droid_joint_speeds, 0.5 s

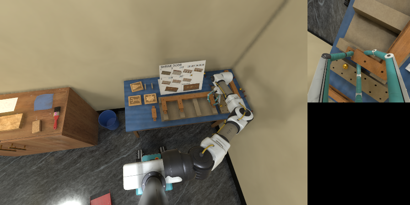R joints 64 61 -78 62 85 -88 2, 485 -625 65, -25 1 -97, 97 -3 -25, 39, tips 0 -25 199, 23 12 199, -22 13 199. Torso joints 453. Base. Camera 39 -20 1156, 43 -5 -90, -13 -99 -1

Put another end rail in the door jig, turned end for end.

[0.01, -0.02, 0.00, -0.04, 0.00, -0.01, -0.01, 0.76, -0.002, -0.018, 0.004, 0.053, 0.012, 0.017, -0.047, 0.011, 0.014, 0.000, 0.000, 0.000, 0.000]
